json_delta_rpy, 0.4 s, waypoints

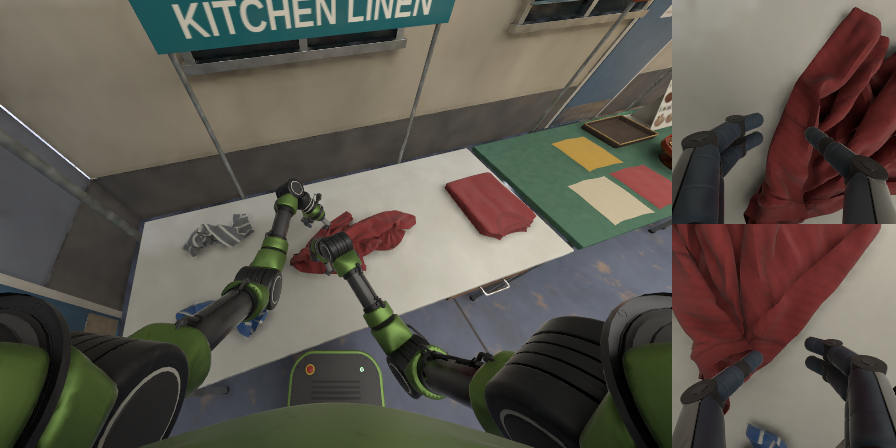R 470 50 852, 0 0 -100, -69 -72 0, 46, tips 0 -32 146, 12 31 146, -12 31 146. L 652 80 850, 16 -6 -99, -34 -94 0, 45, tips 0 32 145, 12 -31 146, -12 -30 147. Base. Head 0 55. Camera 106 0 1643, 57 0 -82, 0 -100 0

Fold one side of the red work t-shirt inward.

{"right": {"position": {"x": -3.8, "y": 0.5, "z": -23.3}, "grip": 0.37, "thumb": {"thumb_x": 0.0, "thumb_y": -0.3, "thumb_z": 0.0}, "index": {"index_x": 0.0, "index_y": 0.4, "index_z": 0.1}, "middle": {"middle_x": 0.0, "middle_y": 0.4, "middle_z": 0.1}}, "left": {"position": {"x": 3.8, "y": -2.1, "z": -22.8}, "thumb": {"thumb_x": 0.0, "thumb_y": 0.3, "thumb_z": 0.0}, "index": {"index_x": 0.0, "index_y": -0.4, "index_z": 0.1}, "middle": {"middle_x": 0.0, "middle_y": -0.4, "middle_z": 0.1}}, "base": {"forward": 0.0, "left": -0.1, "turn_left": 0.0}, "head": {"pan": 0.0, "tilt": -0.2}}
